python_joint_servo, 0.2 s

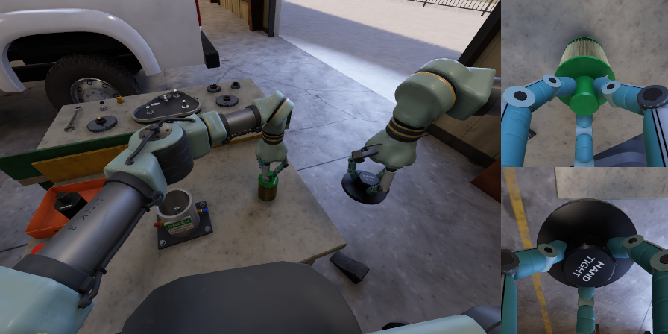R joints 130 69 -126 124 -110 101 -142, 379 -358 225, 1 0 -100, 95 -33 1, 40, tips 0 -26 145, 27 16 146, -22 15 145. L joints 85 -13 -90 53 -128 106 -56, 532 -140 120, 0 0 -100, 2 -100 0, 21, tips 0 17 146, 15 -9 146, -18 -11 146. Torso joints 395. Base. Camera 106 -16 611, 69 -10 -72, -15 -99 0
right.servo_j([2.264, 1.197, -2.195, 2.158, -1.913, 1.767, -2.482])
right.gripper.move(0.040)
right.move_thumb(0.000, -0.026, 0.145)
right.move_index(0.027, 0.016, 0.146)
right.move_middle(-0.022, 0.015, 0.145)
left.servo_j([1.488, -0.227, -1.572, 0.930, -2.237, 1.858, -0.981])
left.gripper.move(0.021)
left.move_thumb(0.000, 0.017, 0.146)
left.move_index(0.015, -0.009, 0.146)
left.move_middle(-0.018, -0.011, 0.146)
torso.move(0.395)
base.move(0.000, 0.000, 0.000)

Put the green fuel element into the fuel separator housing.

right.servo_j([2.266, 1.198, -2.194, 2.160, -1.913, 1.768, -2.482])
right.gripper.move(0.025)
right.move_thumb(0.002, -0.004, 0.134)
right.move_index(-0.017, -0.006, 0.113)
right.move_middle(0.014, 0.006, 0.124)
left.servo_j([1.591, -0.202, -1.555, 0.977, -2.190, 1.935, -0.997])
left.gripper.move(0.006)
left.move_thumb(0.000, -0.007, 0.132)
left.move_index(-0.014, 0.008, 0.124)
left.move_middle(0.013, 0.008, 0.124)
